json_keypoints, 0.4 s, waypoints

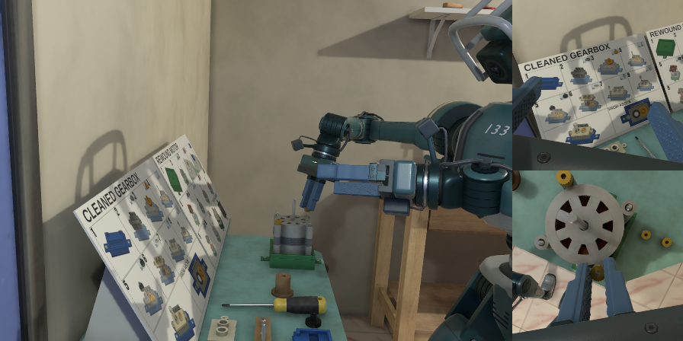R 419 -217 137, 30 17 -94, 50 -87 0, 14. L 476 220 297, 89 -45 -7, -44 -81 -38, 110. Base. Camera 670 921 453, -10 -98 -20, -99 9 4
{"right": {"points": [383.1, -237.5, 250.0, 410.3, -202.3, 137.2, 427.4, -232.2, 137.2]}, "left": {"points": [369.8, 273.9, 305.8, 447.7, 166.8, 272.6, 505.3, 272.2, 322.4]}, "base": [0.0, 0.0, 0.000]}

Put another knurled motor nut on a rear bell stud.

{"right": {"points": [383.0, -239.8, 240.5, 411.7, -207.2, 127.8, 425.5, -231.2, 127.7]}, "left": {"points": [369.8, 274.0, 305.8, 447.7, 166.9, 272.5, 505.3, 272.3, 322.3]}, "base": [0.3, 0.0, 0.000]}
